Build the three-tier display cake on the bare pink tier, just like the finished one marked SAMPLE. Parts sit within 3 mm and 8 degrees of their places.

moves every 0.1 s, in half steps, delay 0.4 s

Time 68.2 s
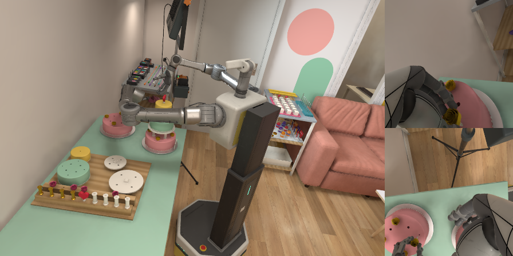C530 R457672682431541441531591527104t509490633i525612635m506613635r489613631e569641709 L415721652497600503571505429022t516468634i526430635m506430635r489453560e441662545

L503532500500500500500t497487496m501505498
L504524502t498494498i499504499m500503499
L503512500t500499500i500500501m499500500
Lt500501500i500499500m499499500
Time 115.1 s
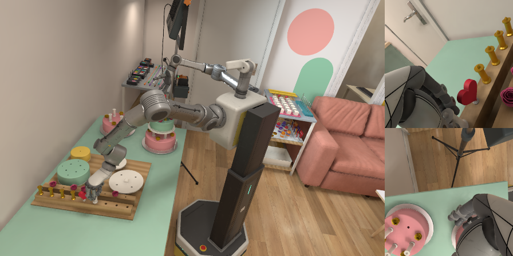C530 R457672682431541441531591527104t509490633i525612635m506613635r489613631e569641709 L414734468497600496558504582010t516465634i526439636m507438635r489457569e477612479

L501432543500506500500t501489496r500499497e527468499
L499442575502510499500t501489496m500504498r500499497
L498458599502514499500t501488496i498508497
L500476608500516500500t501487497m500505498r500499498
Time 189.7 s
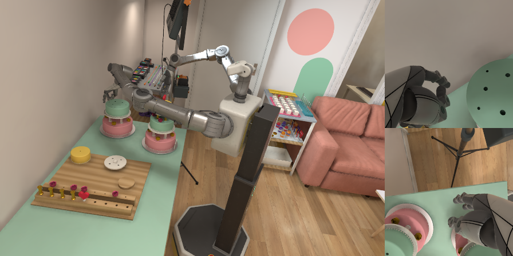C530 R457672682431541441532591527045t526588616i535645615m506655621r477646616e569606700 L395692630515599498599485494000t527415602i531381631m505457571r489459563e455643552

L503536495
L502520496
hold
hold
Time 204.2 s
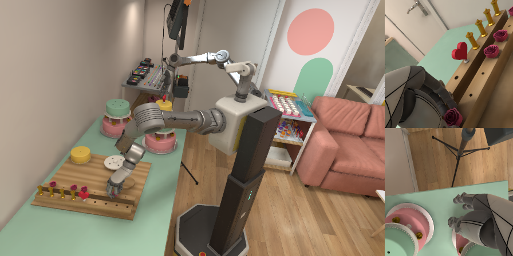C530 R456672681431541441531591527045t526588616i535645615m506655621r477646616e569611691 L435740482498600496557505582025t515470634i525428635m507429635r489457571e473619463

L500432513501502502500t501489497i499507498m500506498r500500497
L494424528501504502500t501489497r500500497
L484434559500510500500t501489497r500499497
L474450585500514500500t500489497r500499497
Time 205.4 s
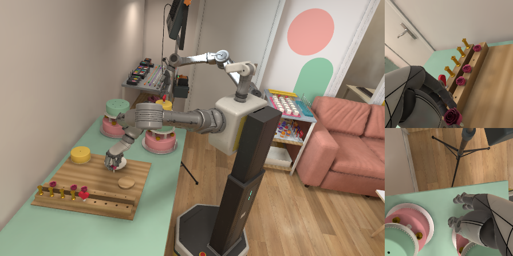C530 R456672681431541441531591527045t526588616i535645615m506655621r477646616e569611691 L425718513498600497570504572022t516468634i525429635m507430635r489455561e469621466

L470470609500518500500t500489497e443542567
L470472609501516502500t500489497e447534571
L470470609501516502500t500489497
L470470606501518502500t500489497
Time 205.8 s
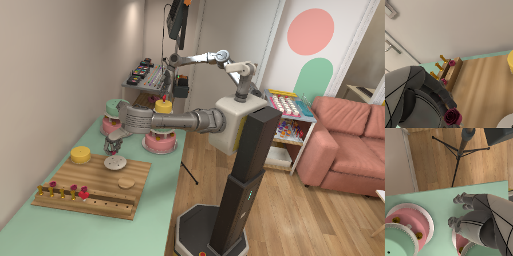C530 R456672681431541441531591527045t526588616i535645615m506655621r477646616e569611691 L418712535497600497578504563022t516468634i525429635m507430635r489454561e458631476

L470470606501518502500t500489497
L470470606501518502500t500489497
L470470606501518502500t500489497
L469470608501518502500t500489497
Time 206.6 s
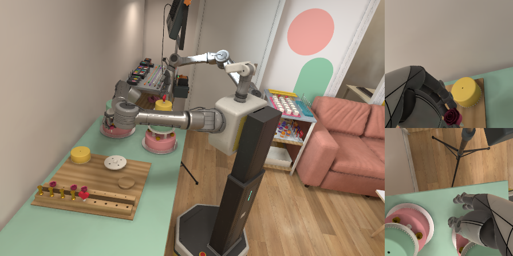C530 R456672681431541441531591527045t526588616i535645615m506655621r477646616e569611691 L404700580497600498591504542022t516468634i525429635m507430635r489454561e441641508

L470470606501518502500t499489497
L470470606501518502500t499489497
L469472608503518503500t499489497
L469474608503518503500t499489497
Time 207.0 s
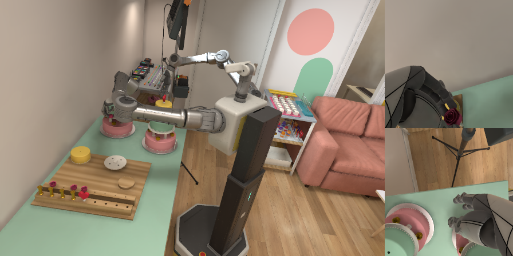C530 R456672682431541441531591527045t526588616i535645615m506655621r477646616e569611691 L398695602496600498595504530022t516468634i525429635m507430635r489454561e438642526

L469478608503518503500t499489497
L469480608503518503500t499489497
L468486606503516503500t499489497
L471494598503516503500t499489497
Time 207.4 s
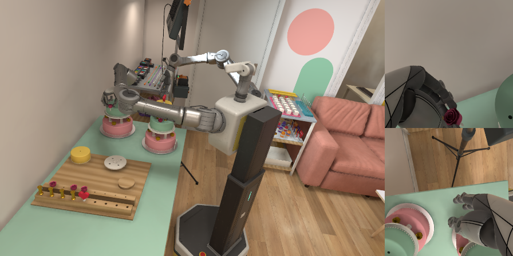C530 R456672682431541441531591527045t526588616i535645615m506655621r477646616e569611691 L391689625497600499598503518022t516468634i525429635m507430635r489454561e440641547

L481512572501512504500t499489497
L488522543501508504500t499489497
L494520515t499489497
Lt499489497
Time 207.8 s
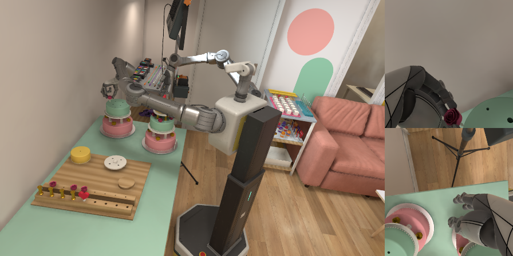C530 R456672682431541441531591527045t526588616i535645615m506655621r477646616e569611691 L384686647497600499600503506022t516468634i525429635m507430635r489454561e446640570

Lt499489497
L502498496t499489497
L503500497t499489497
L503508495t499489497
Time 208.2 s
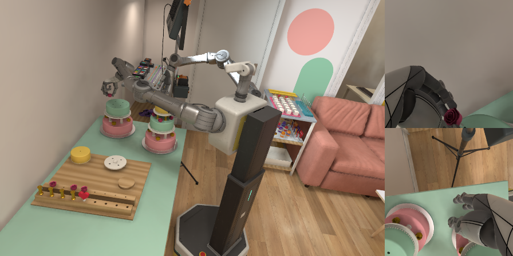C530 R456672682431541441531591527045t526588616i535645615m506655621r477646616e569611691 L381689656496600499600504501022t516468634i525429635m507430635r489454561e449641576

L502518490t499489497
L501526492t499489497
L501530494t499489497
L503532497t499489497
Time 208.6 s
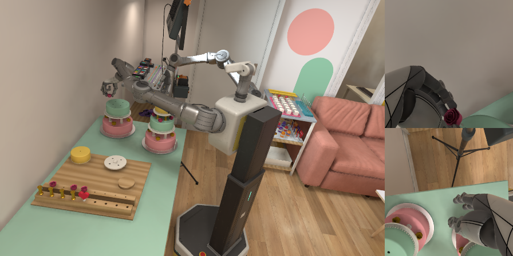C530 R456672682431541441531591527045t526588616i535645615m506655621r477646616e569611691 L381690655495600500600505501022t516468634i525429635m507430635r489454561e449642576

L503530497t499491498i500504499m500504499
L503518497t500497500i500501500m500501500
Lt500500499i500499500m500499500
Lt500500499
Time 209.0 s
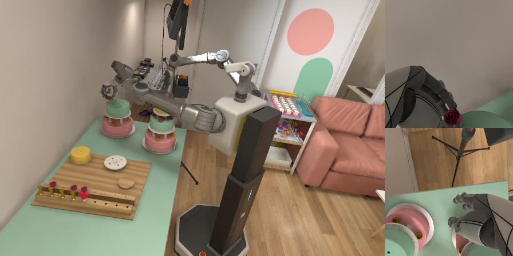C530 R456672682431541441531591527045t526588616i535645615m506655621r477646616e569611691 L381695654495600500600505501022t516468634i525430635m507431635r489454561e448645575

Lt500500499i500499500m500499500
Lt500501500i500499500m500499500
Lt500503500i500497500m500497500
Lt499503501i500497500m500496500
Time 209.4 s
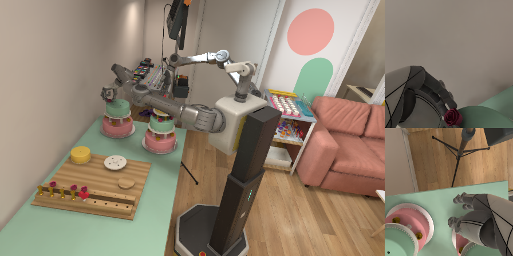C530 R456672682431541441531591527045t526588616i535645615m506655621r477646616e569611691 L381699654495600500600505501024t515470634i525429635m507430635r489454561e448646575

hold
Lt500502500i500499500m500498500r500502504
L503494497t500501500i500499500r500501506
L504474492t500501500m500499500r500501506
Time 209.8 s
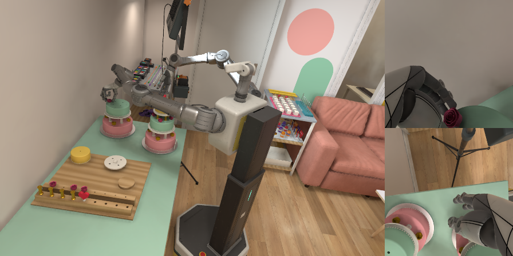C530 R456672682431541441531591527045t526588616i535645615m506655621r477646616e569611691 L381699654495600500600505501030t515472634i525426635m507427635r489454561e448646575

L503452482t500502500i500498500m500498500r500501506
L505448449500496500500i500498500m500498500r500502505
L505462414500494500500e467494418
L503488389502492499500t500501500
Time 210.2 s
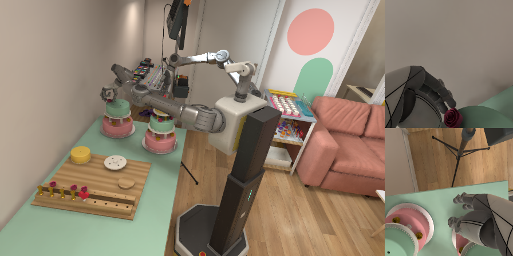C530 R456672682431541441531591527045t526588616i535645615m506655621r477646616e569611691 L381698654495600500600505501034t514474634i525425635m507425635r489455566e448646574

L502508382500492497500
L502522382499490498500
L504526384499490498500
L504528384499490498500
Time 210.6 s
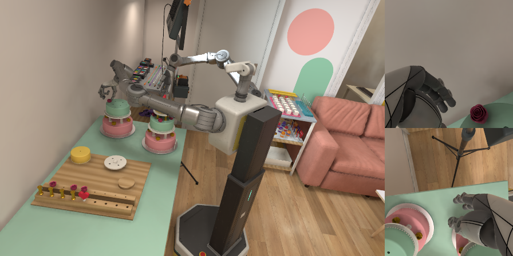C530 R456672682431541441531591527045t526588616i535645615m506655621r477646616e569611691 L381690639495600500600505505037t514476634i525423635m507423635r489457571e442643557

L504528384499492498500
L504528384499492498500
L504528384499492498500
L504528384499490498500
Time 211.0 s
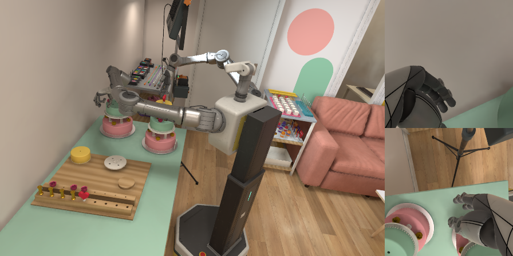C530 R456672682431541441531591527045t526588616i535645615m506655621r477646616e569611691 L381695616495600500599505511037t514476634i525423635m507423635r489457571e438644534

L505528385499490498500
L505526385499492498500
L503526387499492498500
L503526387500492500500
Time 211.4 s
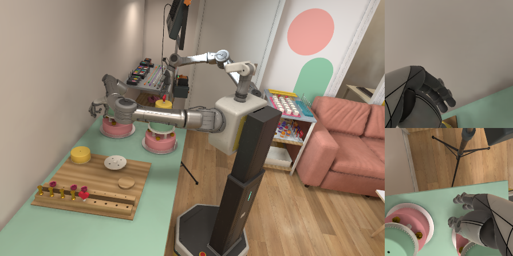C530 R456672681431541441531591527045t526588616i535645615m506655621r477646616e569611691 L381702592495600499598505517037t514476634i525423635m507423635r489457571e440644513

L505526385500490500500
L505526385500490500500
L503526387499492498500
L503526387499492498500
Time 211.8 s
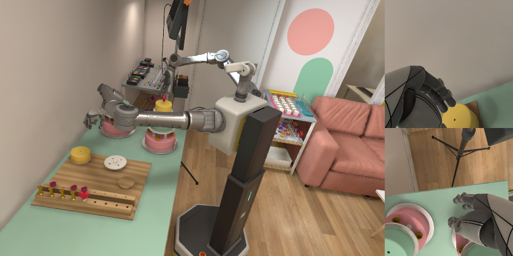C530 R456672681431541441531591527045t526588616i535645615m506655621r477646616e569611691 L382708568495600499597505523037t514476634i525423635m507423635r489457571e445641495

L503526387500490500500
L503526387500490500500
L503526387500492500500
L503526387500492500500
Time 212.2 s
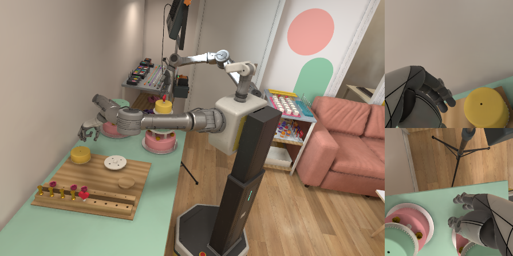C530 R456672681431541441531591527045t526588616i535645615m506655621r477646616e569611691 L382714545496600499596505529037t514476634i525423635m507423635r489457571e453636481

L505526385500492500500
L505524385500492500500
L503526387500490500500
L504526391500492500500
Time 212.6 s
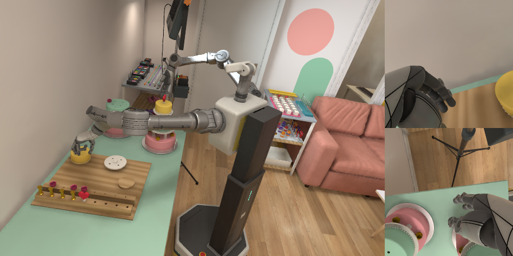C530 R456672681431541441531591527045t526588616i535645615m506655621r477646616e569611691 L382720521496600498594505535037t514476634i525423635m507423635r489457571e461630472

L504528397500492500500
L504528422500494500500
L504528451
L502518477498498501500
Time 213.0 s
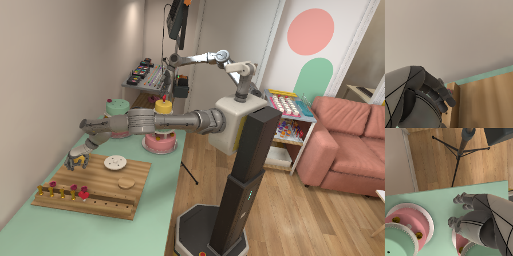C530 R456672681431541441531591527045t526588616i535645615m506655621r477646616e569611691 L383726498496600499591504540037t514476634i525423635m507423635r489457571e467625467

hold
hold
L504496502
L504498499
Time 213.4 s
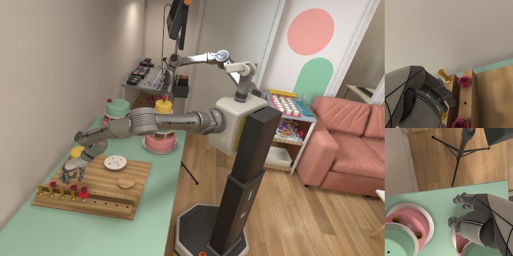C530 R456672681431541441531591527045t526588616i535645615m506655621r477646616e569611691 L383732486496600499590504543037t514476634i525423635m507423635r489457571e468626466

L504510499
L503522497
L503528497
L503528497
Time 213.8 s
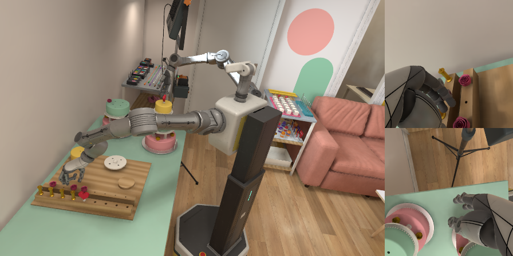C530 R456672681431541441531591527045t526588616i535645615m506655621r477646616e569611691 L383732486496600498590504543037t514476634i525423635m507423635r489457571e467626466

L504526499
L503520500
L504510502
hold
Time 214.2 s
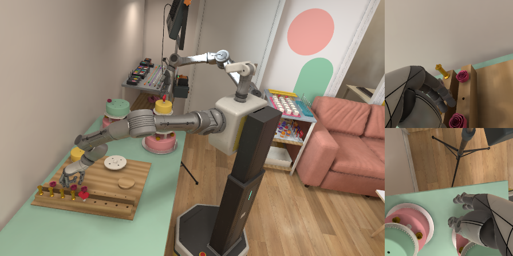C530 R456672681431541441531591527045t526588616i535645615m506655621r477646616e569611691 L383737485496600498590504543037t514476634i525423635m507423635r489457571e466629467

L503498500
Lt500499500i500501500m500501500
Lt501495500i500504500m500504500
hold
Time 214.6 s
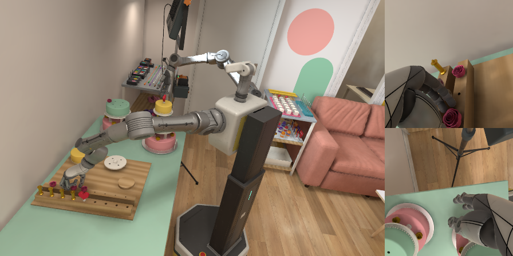C530 R456672681431541441531591527045t526588616i535645615m506655621r477646616e569611691 L383740486496600498590504543037t514476634i525423635m507423635r489457571e465631467

Li500505500m500504500
Lt500497500i500505500m500504500
Lt500497500i500505500m500504500
Lt500497500i500505500m500504500
Lt500501500i500499500m500505500
Lt500497499i500501499m500501499
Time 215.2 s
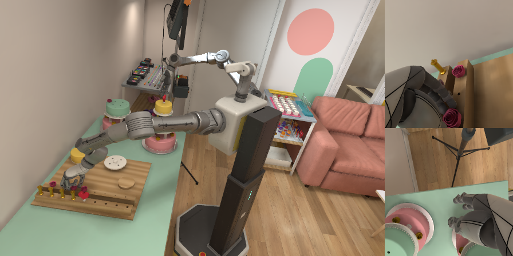C530 R456672681431541441531591527045t526588616i535645615m506655621r477646616e569611691 L383741486496600498590504543028t515471634i525428635m507427635r489457571e465631467

Lt501491498i499504499m500502499r500499498
Lt501488497i499506499m500503498r500500497
Lt501491498i499504499m500503499r500500497
L503494500t500492499i499505499m500504499r500500497
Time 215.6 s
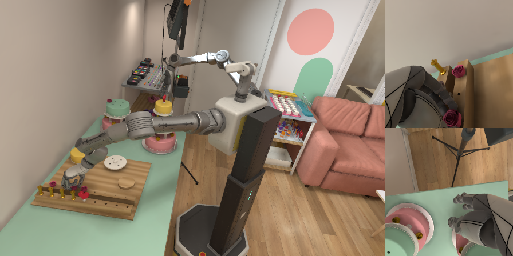C530 R456672681431541441531591527045t526588616i535645615m506655621r477646616e569611691 L383740485496600498590505543025t515471634i526430636m507431636r489457571e465631467

L503474500t500492498r500500497
L504452502t500491498r500500497
L506430513500502500500
L507422531500504500500t500491498i500506498m500504498r500499497
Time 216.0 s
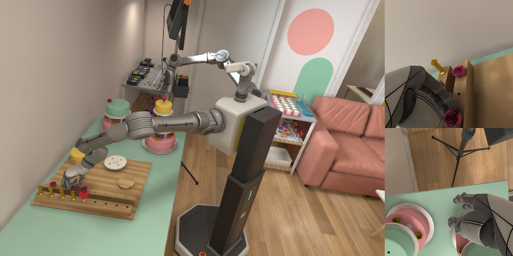C530 R456672681431541441531591527045t526588616i535645615m506655621r477646616e569611691 L383740486496600498590504543023t515469634i525430635m507430635r489457568e465631467

L508430563500510500500t500491498r500499497
L509448593500514500500t500489497m500505498r500499497
L508460609500516500500t501488497i499506498r500499498
L509466613502518499500t501488496
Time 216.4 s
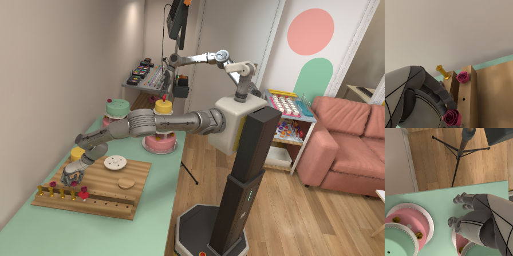C530 R456672681431541441531591527045t526588616i535645615m506655621r477646616e569611691 L383730487496600498590505542023t515469634i525431636m507430635r489457565e468624466

L512466614502518499500t501488497r500498499
L512468614500518500500t501488497
L512466614500516500500t501488497
L512468614500516500500t501488497
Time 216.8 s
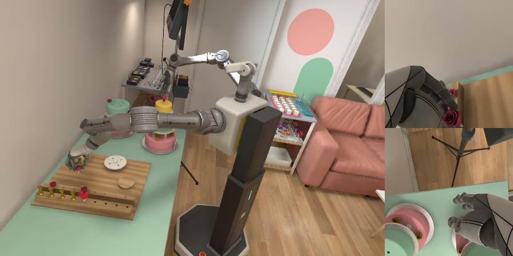C530 R456672682431541441531591527045t526588616i535645615m506655621r477646616e569611691 L384720506495600498594505533022t515469634i526431635m507431635r489455561e467624467

L512468614500518500500t501488497
L512468614500518500500t501488497e460528546
L512466614502518499500t501488497
L512466614503518500500t501488497
